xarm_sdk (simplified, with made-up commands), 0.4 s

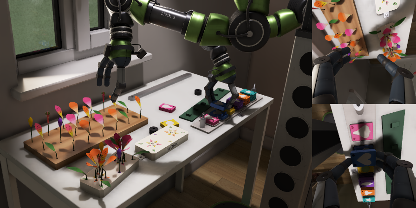R 210 -26 70, 0 0 -100, 100 1 0, 54, tips 0 -36 146, 12 35 146, -12 35 147. L 317 422 221, 24 14 -96, -92 35 -18, 64, tips 0 41 146, 12 -40 147, -12 -40 147. Base. Camera -373 1028 608, 59 -69 -43, -75 -66 4
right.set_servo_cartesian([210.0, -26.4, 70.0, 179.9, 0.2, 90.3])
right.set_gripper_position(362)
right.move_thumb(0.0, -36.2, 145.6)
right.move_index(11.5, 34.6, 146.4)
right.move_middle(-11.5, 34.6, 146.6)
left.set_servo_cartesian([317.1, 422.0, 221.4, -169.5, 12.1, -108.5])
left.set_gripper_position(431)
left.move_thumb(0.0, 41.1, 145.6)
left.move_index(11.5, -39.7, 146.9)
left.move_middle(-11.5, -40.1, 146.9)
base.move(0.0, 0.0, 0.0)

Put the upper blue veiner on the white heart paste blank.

right.set_servo_cartesian([210.2, -28.0, 52.9, 179.9, 0.3, 90.8])
right.set_gripper_position(258)
right.move_thumb(0.0, -30.6, 144.7)
right.move_index(11.5, 30.7, 146.4)
right.move_middle(-11.5, 30.5, 146.3)
left.set_servo_cartesian([316.9, 421.9, 221.5, -169.4, 12.0, -108.5])
left.set_gripper_position(433)
left.move_thumb(0.0, 40.6, 145.6)
left.move_index(11.5, -39.4, 146.9)
left.move_middle(-11.5, -40.0, 146.9)
base.move(0.0, -0.1, 0.0)
